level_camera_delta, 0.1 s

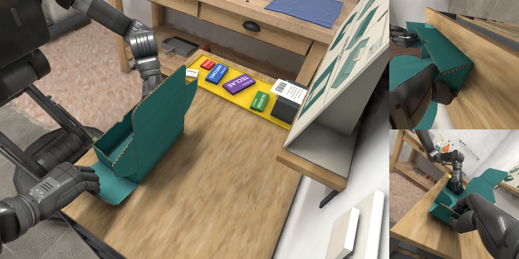R -217 539 263, 19 93 33, 48 -38 79, 0, tips 16 41 122, 21 55 124, 4 57 124, -13 56 122, -28 57 110. L -36 583 512, 69 69 -19, 48 -26 84, 5, tips 11 -39 122, 21 -59 124, 5 -58 124, -12 -57 120, -28 -58 108. Base. Camera 611, 5 77 63, 100 -7 0

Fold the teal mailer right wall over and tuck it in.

R514467523487499507501t500507497i499495498m500499500r500499500l500500500 L501515503504499501495t507473488i499515494m500507497r500500500l500499500 B500500500
